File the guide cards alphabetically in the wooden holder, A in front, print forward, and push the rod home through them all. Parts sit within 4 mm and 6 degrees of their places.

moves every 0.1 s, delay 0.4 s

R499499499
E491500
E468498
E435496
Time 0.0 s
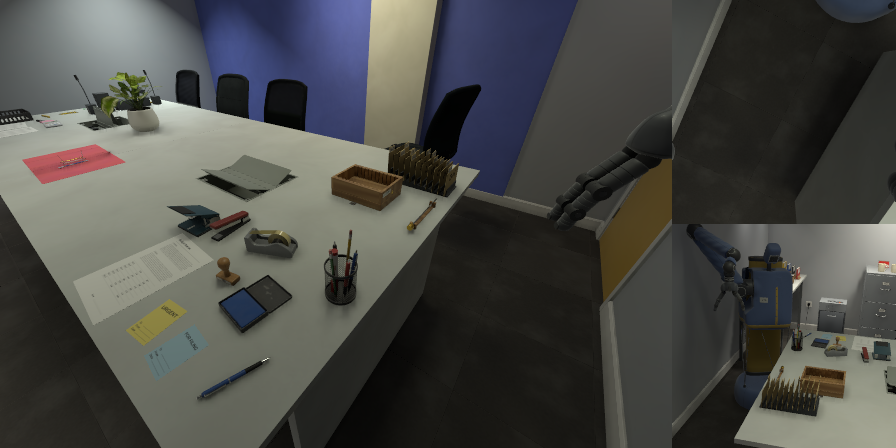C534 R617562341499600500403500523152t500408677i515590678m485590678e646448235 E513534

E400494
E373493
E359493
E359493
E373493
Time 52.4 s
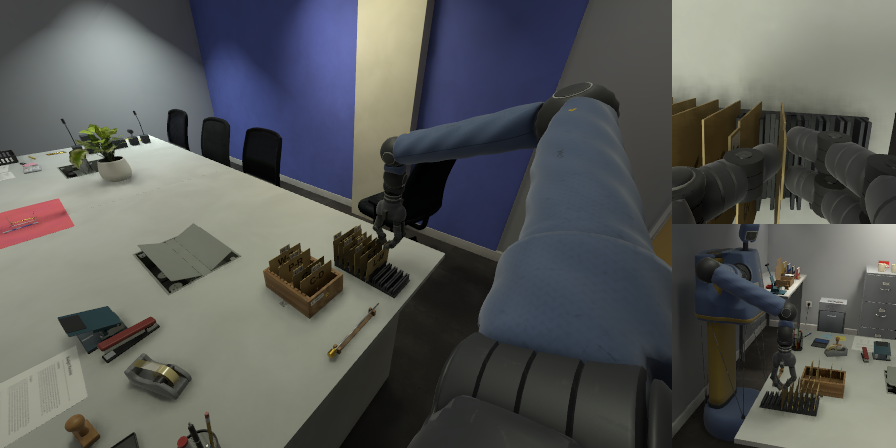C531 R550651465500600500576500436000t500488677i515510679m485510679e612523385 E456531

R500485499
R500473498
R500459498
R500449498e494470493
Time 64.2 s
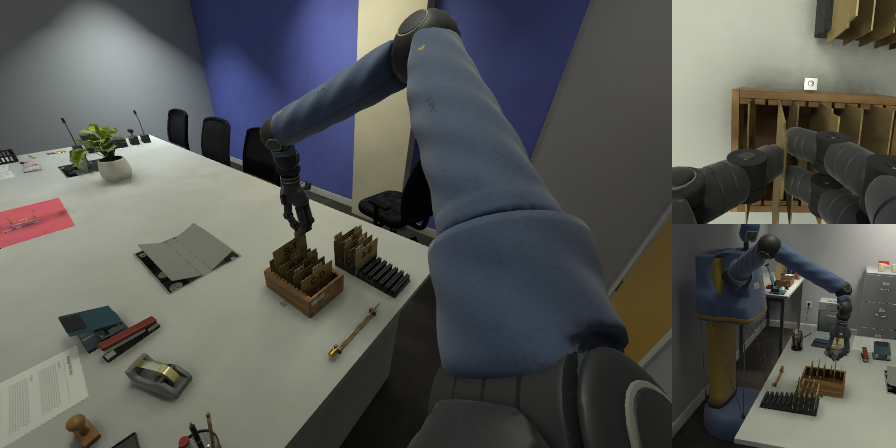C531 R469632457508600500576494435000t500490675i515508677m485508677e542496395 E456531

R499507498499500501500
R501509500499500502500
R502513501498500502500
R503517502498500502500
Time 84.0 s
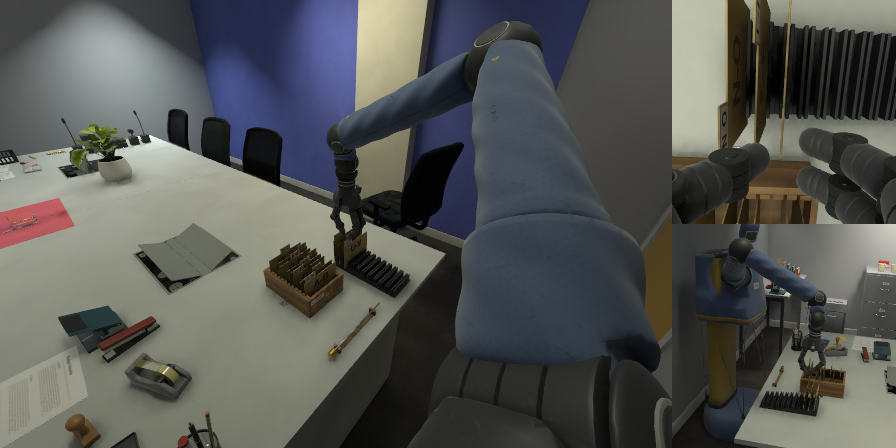C531 R512640464503600496576495435020t500478676i515520678m485521678e575501393 E456531

R500499498
hold
hold
R500499498
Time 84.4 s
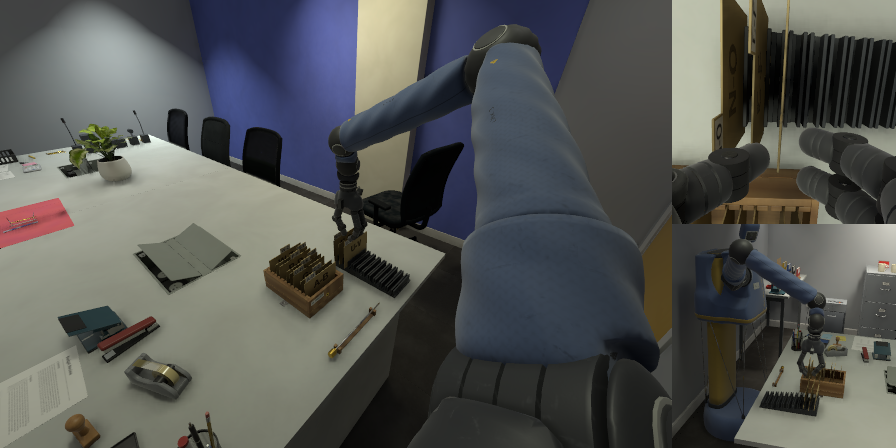C531 R513641464503600497576495435020t500478676i515520678m485521678e576502393 E456531

hold
hold
hold
R500505499t500504500i500495500m500495500
R499511499
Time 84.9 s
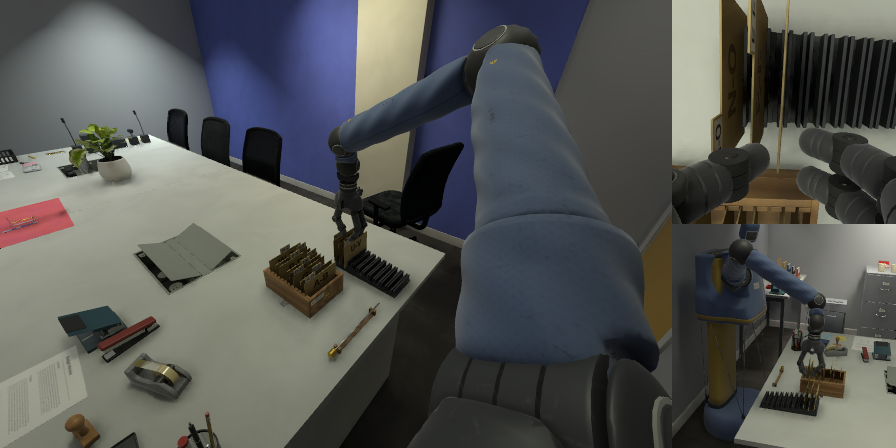C531 R513641464503600497576495435020t500478676i515520678m485521678e576502393 E456531

R500514498t500504500
R500511498t500504500i500495500m500495500
R501507498t500504500i500495500m500495500
R501503498t500504500i500495500m500495500
R501500498t500504500i500495500m500495500
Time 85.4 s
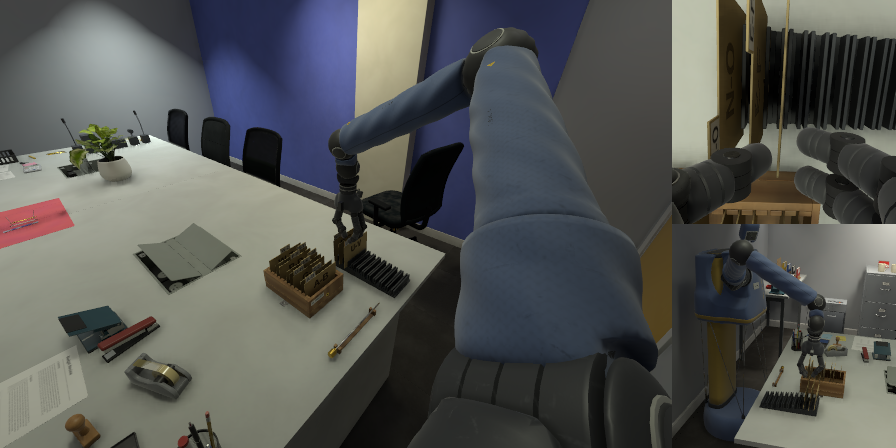C531 R513645464503600497576495435013t500481676i515516678m485517678e575504394 E456531

Rt500504500i500495500m500495500
R500498498t500504500i500496500m500495500
Rt500504498i500496498m500497498
R500498498t500515492i500488494m500489494
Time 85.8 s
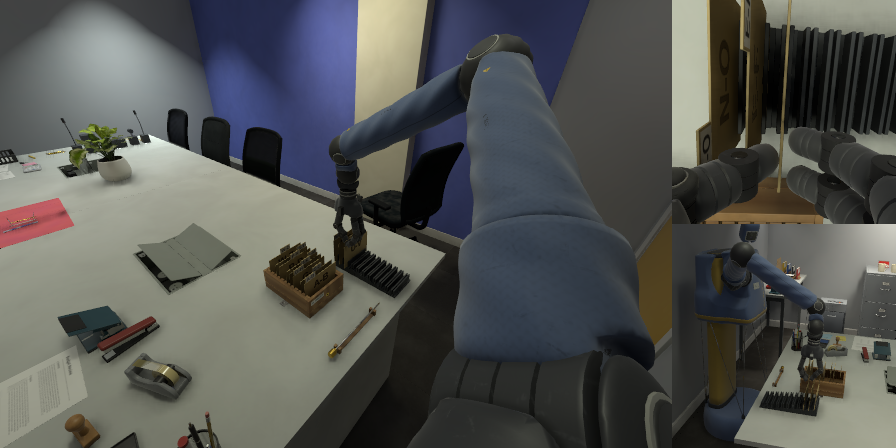C531 R513648464503600497576495435005t500485676i515512678m485512678e575505394 E456531

R500495498t500525486i500481490m500481490
R501485498t500527484i500478488m500479489e503500499
R501473498
R500458498
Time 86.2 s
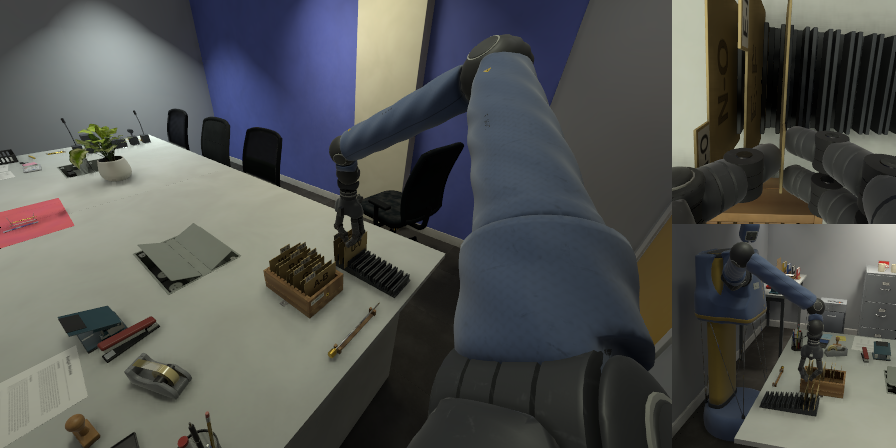C531 R513648464503600497576495435000t500488676i515509678m485509678e575505395 E456531

R499446499
R499441498
R498442497501500499500e497477489
R487447494
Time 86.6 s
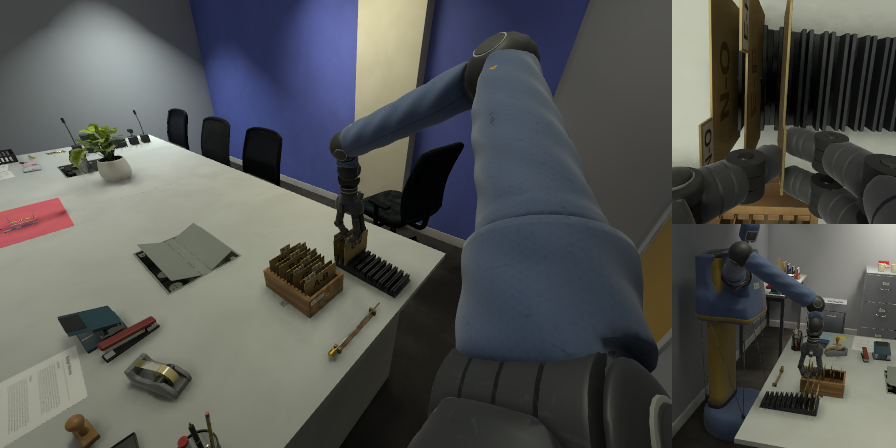C531 R514641463503600497576496435000t500490675i515508677m485508677e578501392 E456531

R475454490
R461469485500500498500
R452482482
R447493480500500498500
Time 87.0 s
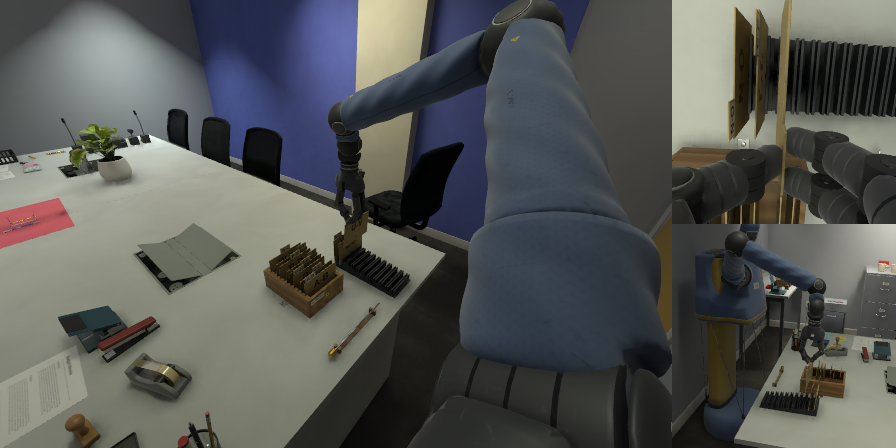C531 R513621463503600498576496435000t500490675i515508677m485508677e579492387 E456531

R447497480
R448499479e464501507
R448498479501500500500e464502507
R447498479e466508510
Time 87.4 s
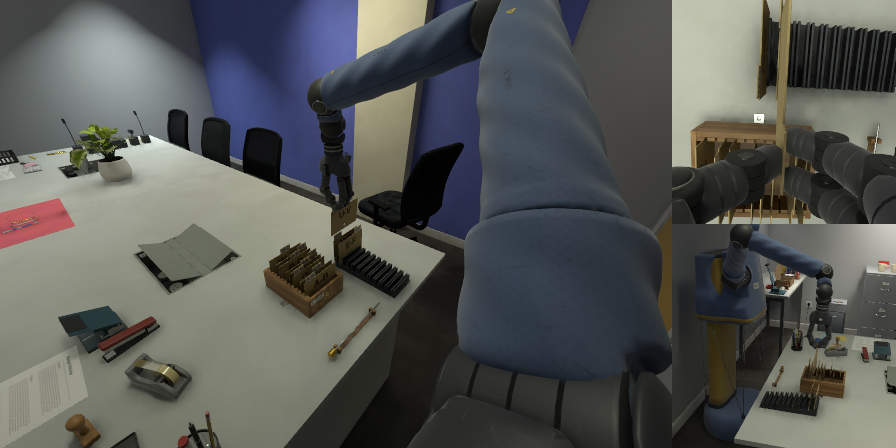C531 R496607458505600498576495435000t500490675i515508677m485508677e565483385 E456531

R446499479501500500500e466513512
R448504480e463513510
R451511481500500499500e460511508
R462525484
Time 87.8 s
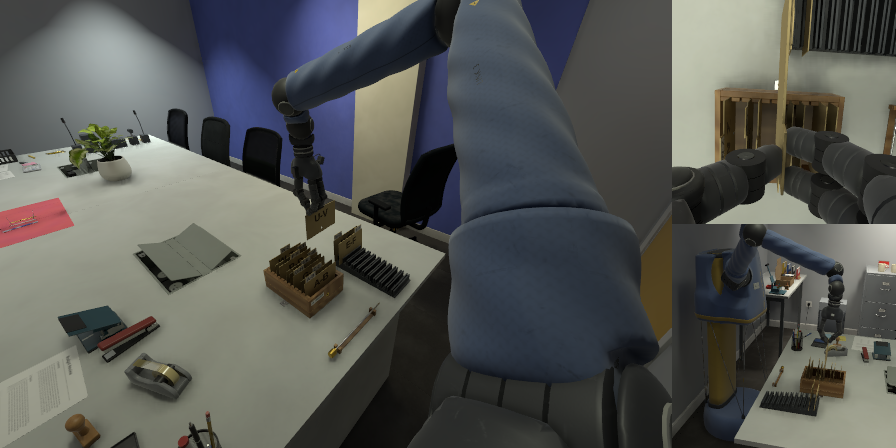C531 R474607449507600499576494435000t500490675i515508677m485508677e551482387 E456531

R475539490
R489546495
R497544498
R501533499
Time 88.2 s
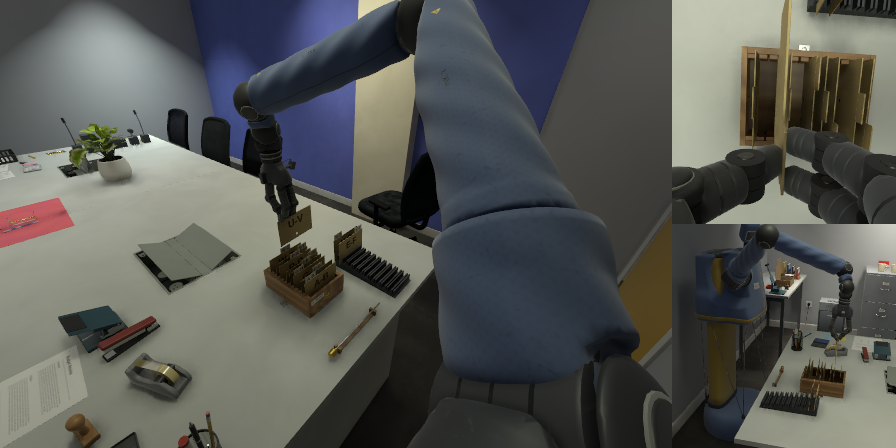C531 R453611442508600500576494435000t500490675i515508677m485508677e535486390 E456531

R501521499501500501500e500518509
R500508498
hold
hold
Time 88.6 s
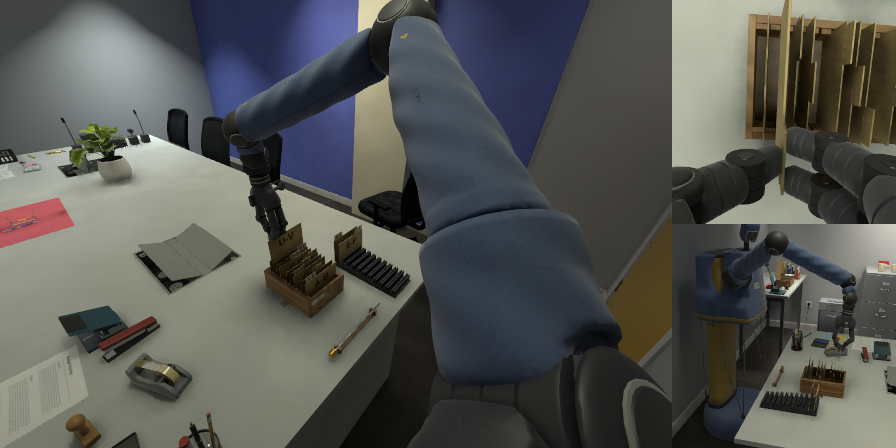C531 R449630440509600499576493435000t500490675i515508677m485508677e531495394 E456531

hold
hold
hold
R501498499
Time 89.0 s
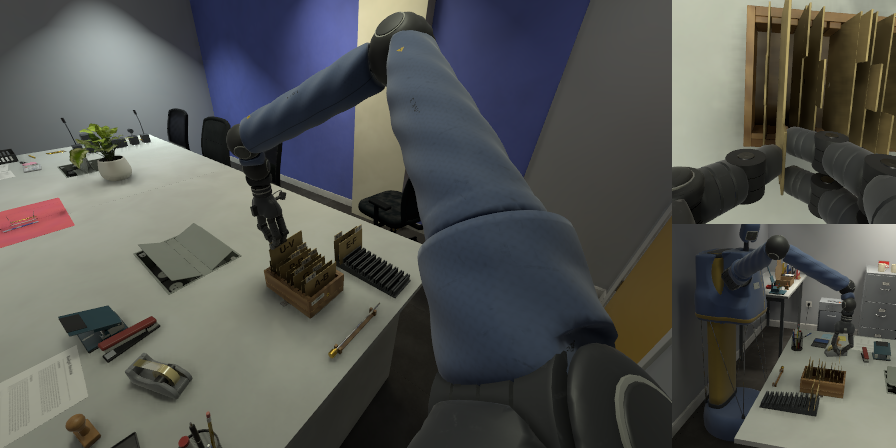C531 R449634440508600500576494435000t500490675i515508677m485508677e531497395 E456531

hold
hold
hold
R500503498500501499500
R501507497501501498500
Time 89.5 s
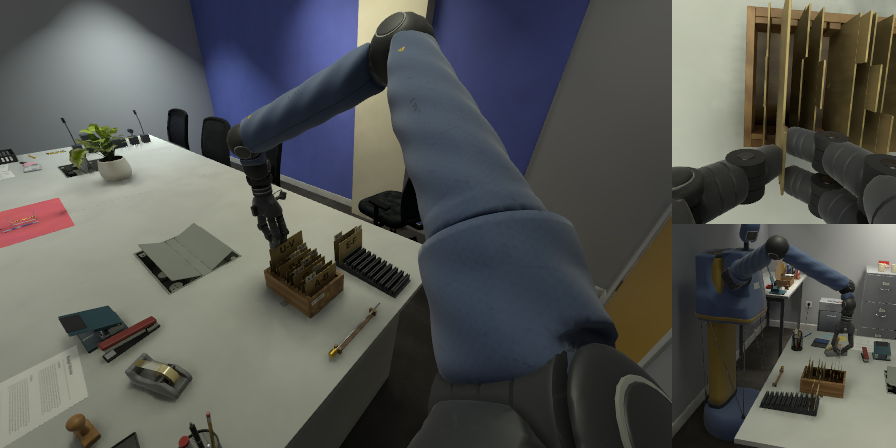C531 R449634440508600500576494435000t500490675i515508677m485508677e532497395 E456531

R500509497
R499507497
R500507498499500501500
R501508499
R502511501498500502500
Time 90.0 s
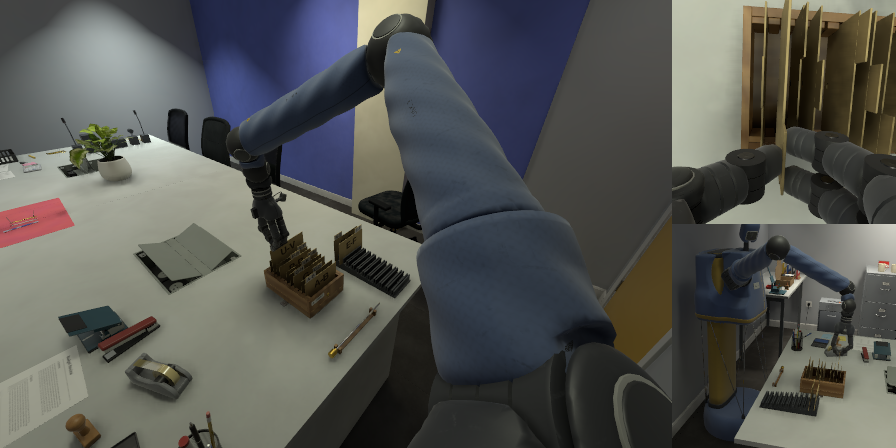C531 R450636440509600501575493434000t500490675i515508677m485508677e530497396 E456531

R503514502498500502500
R503516502498500502500
R502515501
R501511500500500501500
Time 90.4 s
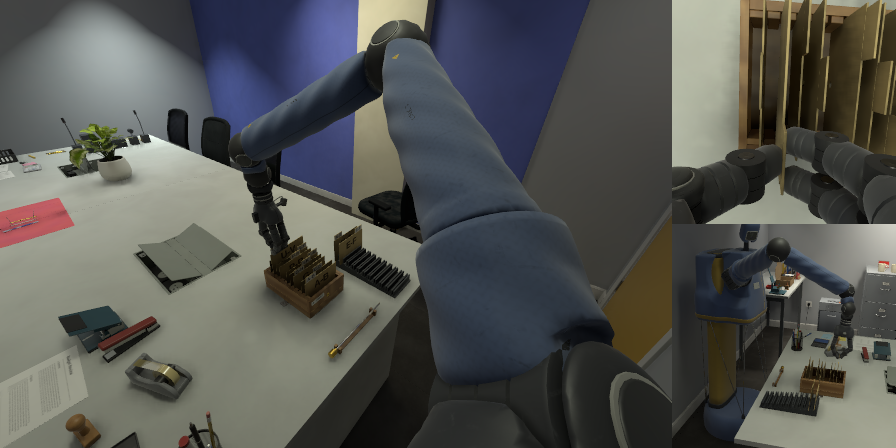C531 R450641440508600499575493434000t500490675i515508677m485508677e530500397 E456531

R500507499
R500503498
hold
R500499499
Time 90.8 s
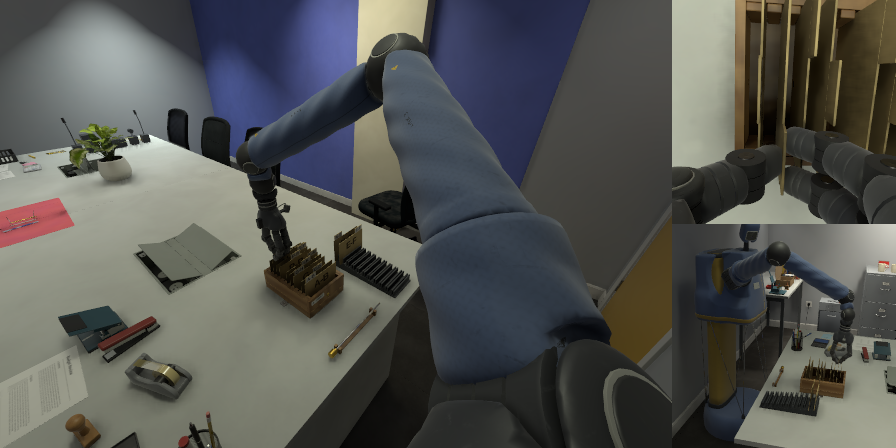C531 R451647441506600497575493435000t500490675i515508677m485508677e531505399 E456531

hold
Rt500519490i500483492m500484493
R500497498t500507497i500494498m500494498
R500496498t500499500i500501500m500501500
R500494499t500498500i500502500m500502500
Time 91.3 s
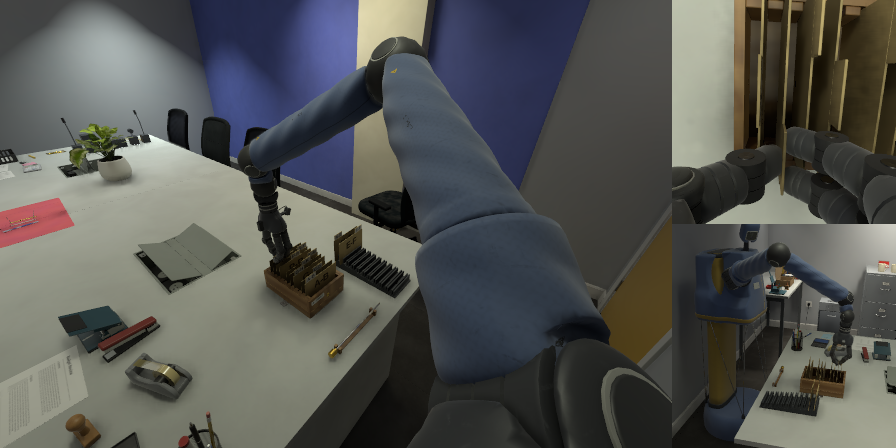C531 R450649441506600497575494435000t500490675i515508677m485508677e531505399 E456531

R500490499t500497500i500503500m500503500
R500481499t500497500i500504500m500504500e502497499
R503473500t500491500i500510500m500510500
R516472508t500493500
R531477517t500495501m500507501
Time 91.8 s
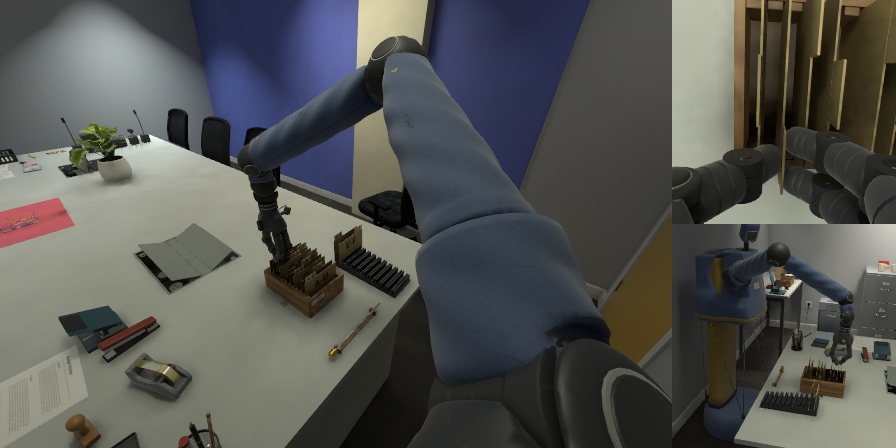C531 R451648441506600497575494435000t500487676i515510678m485510677e531504399 E456531

R541486524499500501500t500498501
R544494526e528506502
R545498526500500500500e527508502
R544498526e525507501
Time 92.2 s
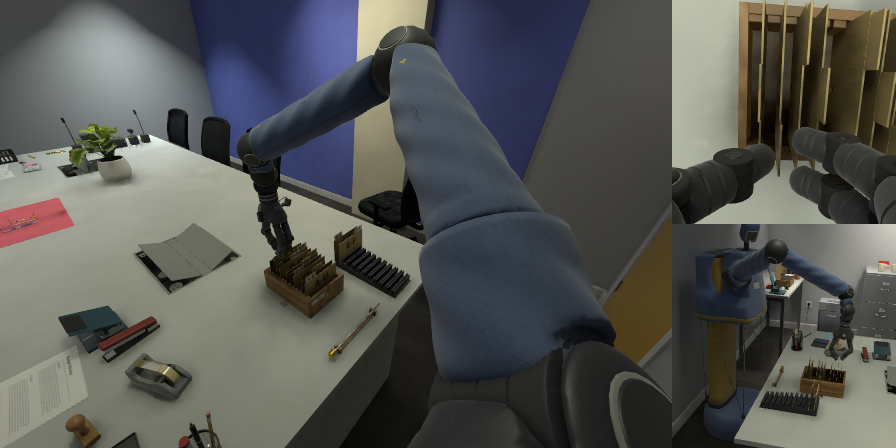C531 R455638444506600497575494435016t500479676i515518678m485518677e538500397 E456531

R543497525501500500500
R545498525
R545498526
R544498526
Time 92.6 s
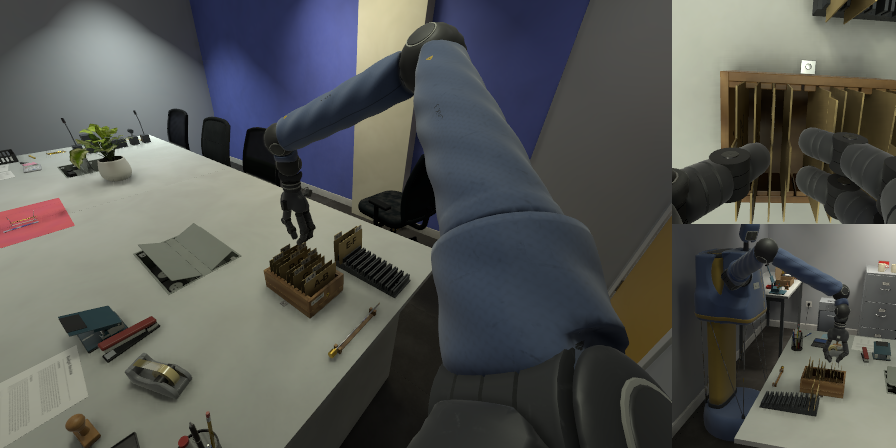C531 R472636455504600496575494435019t500478677i515520678m485520678e550501397 E456531

R544499526
R545498526501500500500e516511502
R545497526e516512502
R544498525
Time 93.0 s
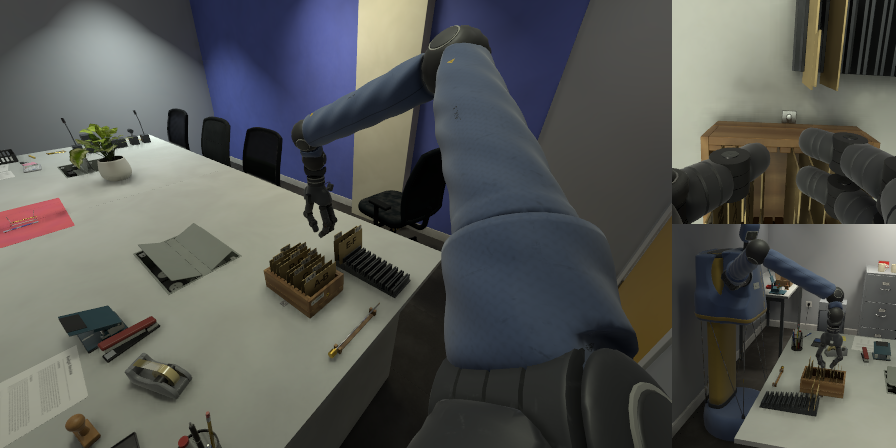C531 R489636465504600496576495435019t500478677i515520678m485520678e558501397 E456531

R543501525500500500500
R541504524
R531509517
R517511509501499500500
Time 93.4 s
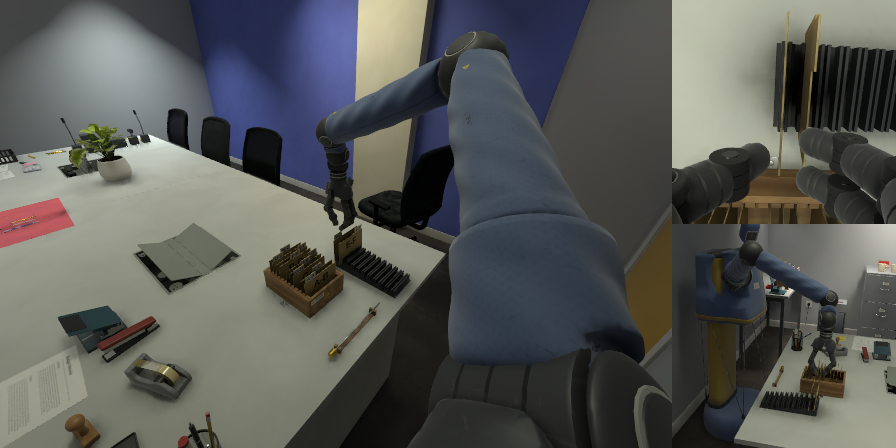C531 R509636478503600497576495435019t500478677i515520678m485520678e567504396 E456531

R506507502
R501501499501500500500
hold
hold
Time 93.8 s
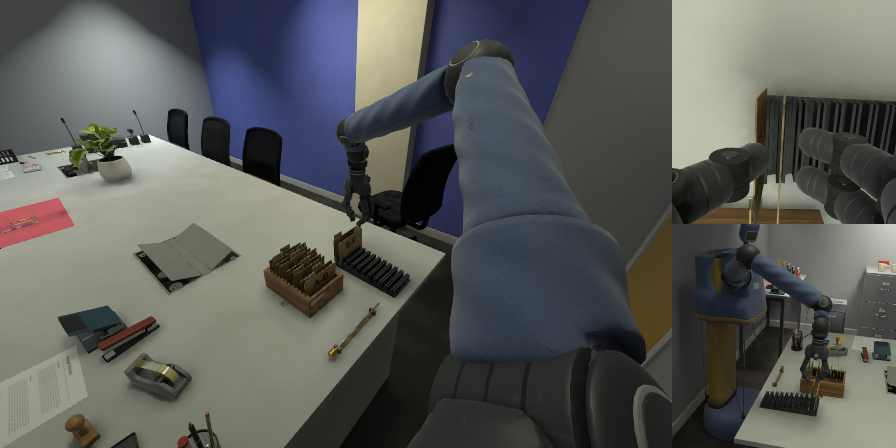C531 R524639487503600496576495435019t500478677i515520678m485520678e569508397 E456531

hold
hold
hold
hold
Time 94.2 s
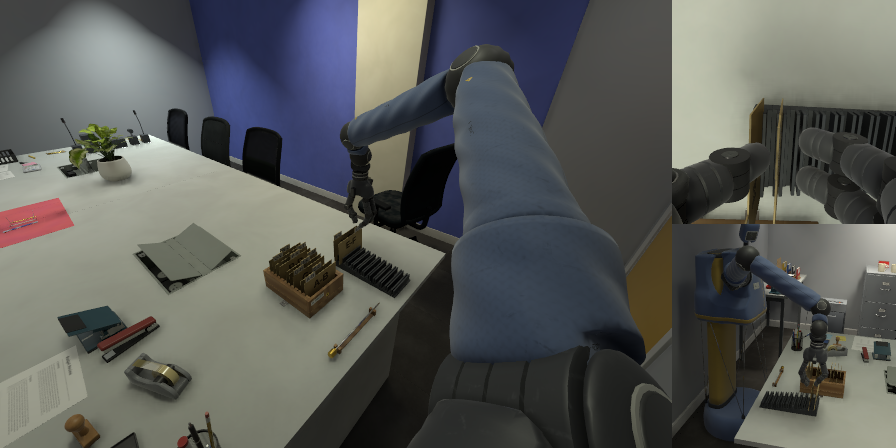C531 R525641487503600497576496435019t500478677i515520678m485520678e570508397 E456531

hold
R499504498t500505500i500496500m500495500
R498510498
R499513498t500505500i500496500m500494500
R500512498t500505500i500496500m500494500
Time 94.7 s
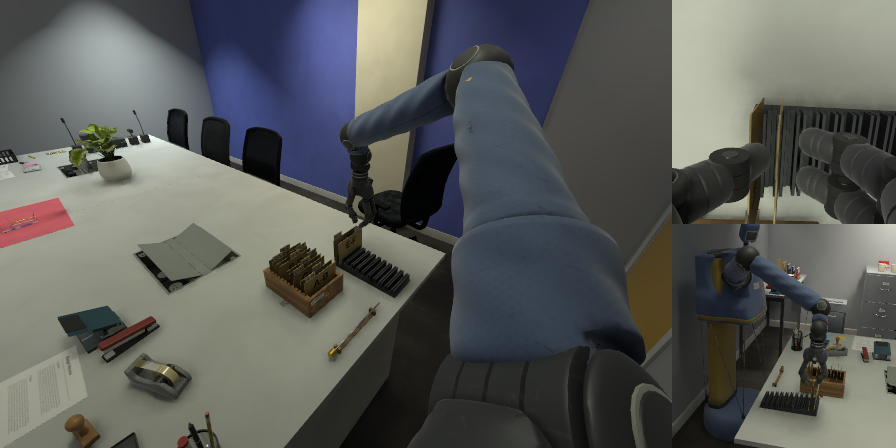C531 R525641487503600497576496435019t500478677i515520678m485520678e569508397 E456531

R501507498t500505500i500496500m500494500
R501503498t500505500i500496500m500494500
R501500498t500505500i500496500m500494500
Rt500505500i500496500
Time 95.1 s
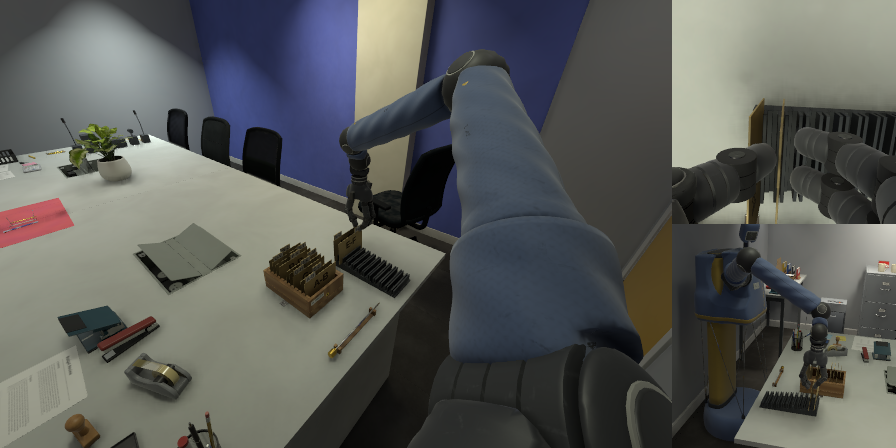C531 R524646487503600497576496435009t500484677i515516678m485514678e569511398 E456531

Rt500499500i500496500m500499499
R501499498i500495500
R501498497t500512495i500493497m500489496
R500495498t500524488i500486493m500481492
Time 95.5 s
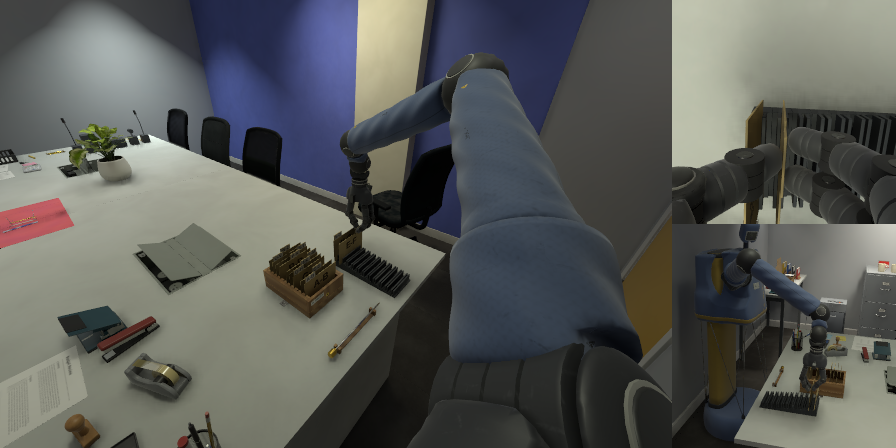C531 R524647487503600497576496435000t500488677i515512678m485510679e569511399 E456531

R500485498t500532482i500481489m500475488e498500501
R500472498i500480489e498493498
R500457498e498485495
R500446498500500499500e495481493
R499440498501500499500e492477492
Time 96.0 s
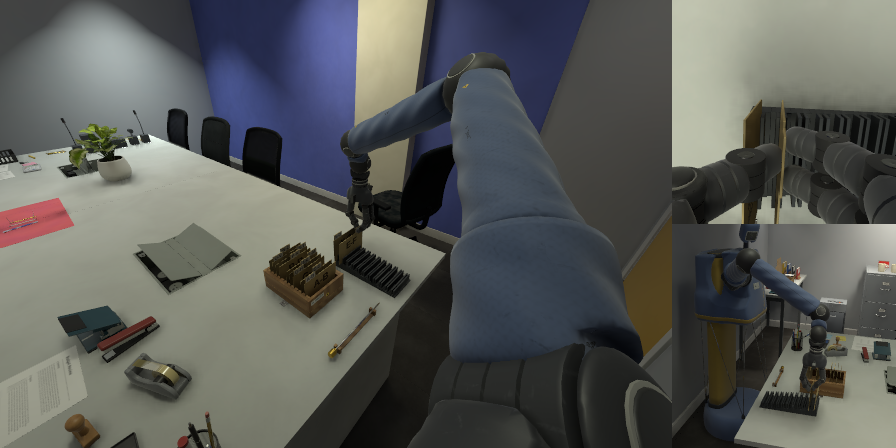C531 R525647487503600497576496435000t500490676i515509677m485508678e570511398 E456531

R497441495e490475491
R490447486500500499500e492475490
R482456475500500498500e495478490
R474471464
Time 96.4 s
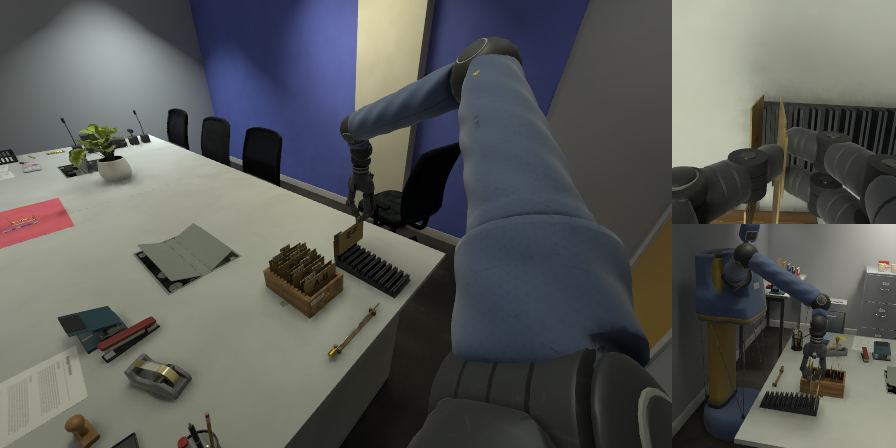C531 R525629487503600497576496435000t500491676i515509677m485508678e571501394 E456531

R469485456500500498500
R467494453
R465497453500500499500
R466499453
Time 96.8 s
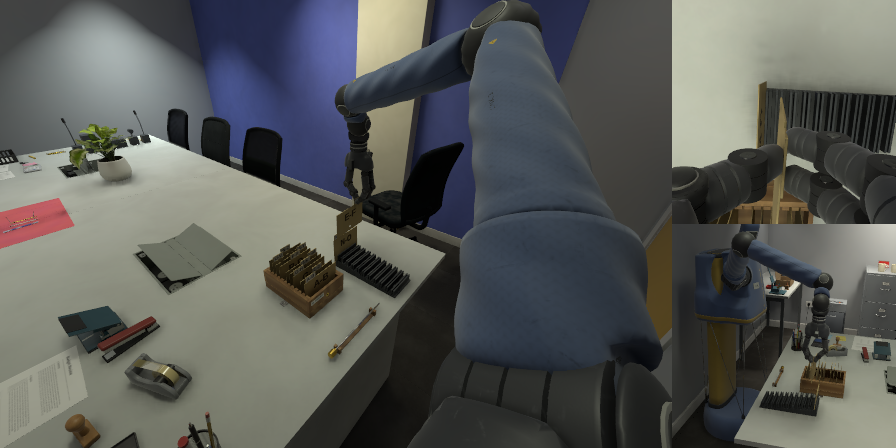C531 R519609480504600499576496435000t500491676i515509677m485508678e573491388 E456531

R465500453500500499500e497499500
R466502453
R467508455
R473523463500501500500
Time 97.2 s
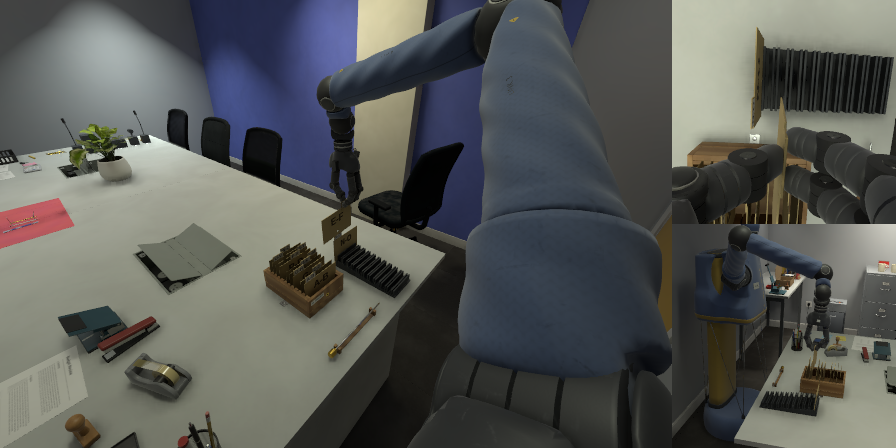C531 R506607462507600500576495435000t500491676i515509677m485508678e574486385 E456531

R481538474
R491546487
R497544496
R501534498e498522513
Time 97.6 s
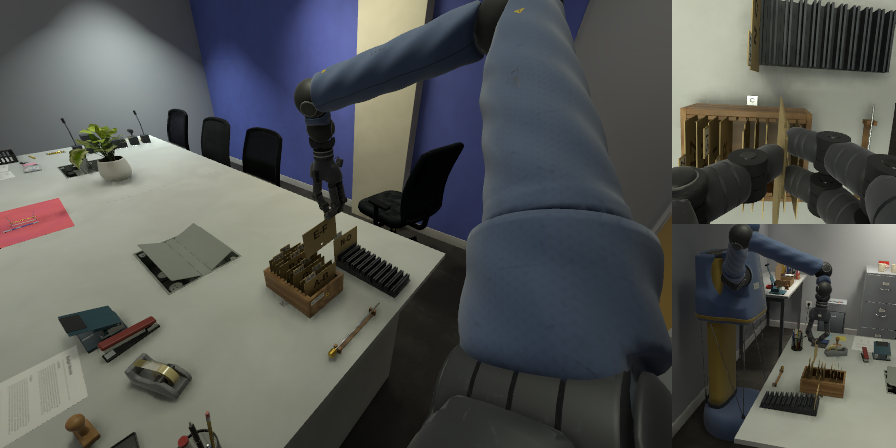C531 R492610444508600501576494435000t500491676i515509677m485508678e571485386 E456531

R501521498e499517510
R500509498e500511506
hold
hold
